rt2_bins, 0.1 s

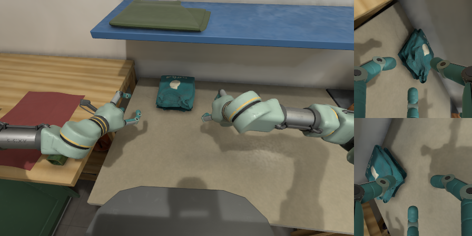R 524 -118 159, 70 7 -71, -71 1 -71, 59, tips 0 -37 147, 33 19 147, -32 19 146. L 525 203 161, 89 -24 -40, 41 -1 91, 59, tips 0 37 147, 32 -18 147, -32 -19 147. Base. Head 3 49. Camera 104 5 591, 66 3 -75, 5 -100 0

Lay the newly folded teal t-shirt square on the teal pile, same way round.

1 128 128 128 128 128 128 149 128 128 128 128 128 128 128 128 128 128 128 128 128 128 128 150 128 128 128 128 128 128 128 128 128 128 128 128 128 128
